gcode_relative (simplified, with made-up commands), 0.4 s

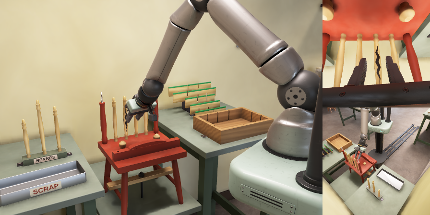R 671 31 161, 66 -14 -74, 21 98 0, 36. Base. Camera -215 820 585, 65 -70 -30, -74 -68 -1

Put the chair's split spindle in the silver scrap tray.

G91 G1 X15.3 Y-3.1 Z-5.8
